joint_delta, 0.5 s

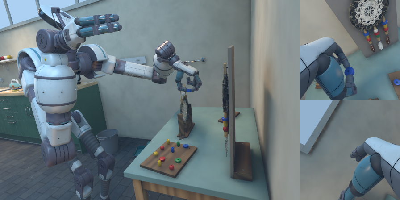R joints 68 14 4 132 19 -82 101, 740 -226 596, 73 68 3, 68 -72 -9, 119, tips 21 -14 152, 30 130 154, 6 130 155. L joints 87 44 -48 112 41 -97 58, 770 212 273, 0 0 -100, -98 -20 0, 10, tips 24 -36 133, 26 -78 135, 8 -56 79. Torso joints 423. Base. Camera 1161 -660 501, -58 77 -25, 81 57 -13

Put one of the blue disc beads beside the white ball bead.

R502500500500499498501500t500500500i500500500m500500500 L469633579557598530442490t501495498i500504498m500500500 B500500500
